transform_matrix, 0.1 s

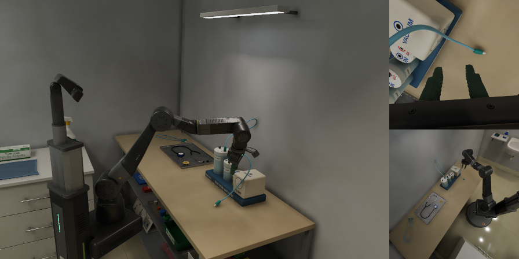R 444 -484 213, 24 22 -95, -95 -16 -27, 34. Base. Camera -789 -1113 833, 78 56 -29, 59 -81 4
matrix: 0.207 -0.950 0.235 0.444 -0.964 -0.156 0.217 -0.484 -0.170 -0.271 -0.947 0.213; gripper: 0.034
base: 0.000 0.000 0.000

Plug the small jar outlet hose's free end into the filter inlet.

matrix: 0.563 -0.825 0.049 0.441 -0.818 -0.547 0.175 -0.465 -0.117 -0.138 -0.983 0.180
